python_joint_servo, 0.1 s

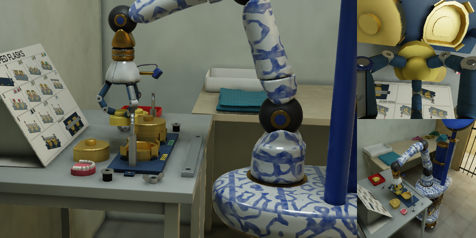R joints 8 11 8 101 -2 68 -64, 473 -6 105, 0 -1 -100, 42 91 0, 37, tips 0 -27 132, 22 13 132, -23 14 131. Torso joints 361. Base. Camera 222 1305 420, 8 -97 -24, -100 -8 2
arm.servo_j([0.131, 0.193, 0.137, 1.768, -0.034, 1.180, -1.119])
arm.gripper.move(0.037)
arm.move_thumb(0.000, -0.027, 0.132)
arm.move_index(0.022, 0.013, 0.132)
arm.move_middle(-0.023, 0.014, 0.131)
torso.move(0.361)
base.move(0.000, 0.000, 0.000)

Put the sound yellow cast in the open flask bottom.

arm.servo_j([0.068, 0.110, 0.166, 1.907, -0.026, 1.125, -0.949])
arm.gripper.move(0.023)
arm.move_thumb(0.000, -0.013, 0.124)
arm.move_index(0.004, 0.003, 0.120)
arm.move_middle(-0.005, 0.003, 0.120)
